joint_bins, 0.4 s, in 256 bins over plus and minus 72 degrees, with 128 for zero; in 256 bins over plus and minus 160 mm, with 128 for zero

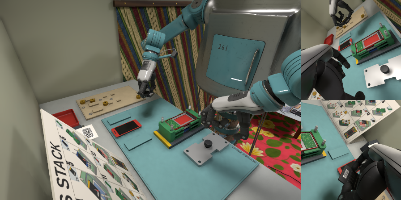R joints 44 44 -49 126 41 -80 38, 436 -143 126, -6 2 -100, 91 42 -5, 20, tips 17 23 107, 17 71 108, 6 45 63. L joints 35 42 -26 120 72 -84 -23, 414 171 151, 0 0 -100, -34 94 0, 40, tips 15 -9 116, 15 -84 117, 6 -44 74. Torso joints 322. Base. Camera 752 323 443, -49 -70 -52, -82 57 0

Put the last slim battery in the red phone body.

139 112 113 119 156 140 74 13 128 128 128 128 128 128 128 128 128 128 128 128 128 128 128 128 106 128 128 128 128 128 128 128 128 128 128 128 128 128
